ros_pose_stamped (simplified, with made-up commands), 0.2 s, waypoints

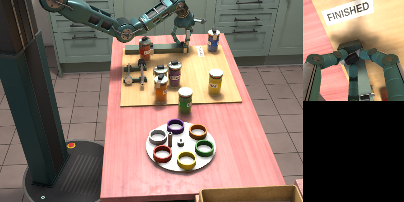R 544 363 58, -1 0 -100, -50 -86 0, 28, tips 0 -22 153, 19 11 152, -19 11 152. Base. Camera 757 -1255 962, -18 77 -61, 98 22 -2
pose: {position: {x: 0.5439, y: 0.3634, z: 0.0578}, orientation: {x: 0.966, y: -0.260, z: -0.003, w: 0.001}}
gripper: {position: 0.0281}
thumb: {thumb_x: 0.0000, thumb_y: -0.0224, thumb_z: 0.1526}
index: {index_x: 0.0193, index_y: 0.0111, index_z: 0.1523}
middle: {middle_x: -0.0193, middle_y: 0.0111, middle_z: 0.1525}
base: {forward: 0.0000, left: 0.0000, turn_left: 0.000}

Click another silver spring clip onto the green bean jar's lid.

pose: {position: {x: 0.5440, y: 0.3638, z: 0.0541}, orientation: {x: 0.965, y: -0.261, z: 0.002, w: 0.002}}
gripper: {position: 0.0217}
thumb: {thumb_x: 0.0000, thumb_y: -0.0174, thumb_z: 0.1526}
index: {index_x: 0.0152, index_y: 0.0091, index_z: 0.1522}
middle: {middle_x: -0.0153, middle_y: 0.0092, middle_z: 0.1525}
base: {forward: -0.0008, left: 0.0000, turn_left: 0.000}
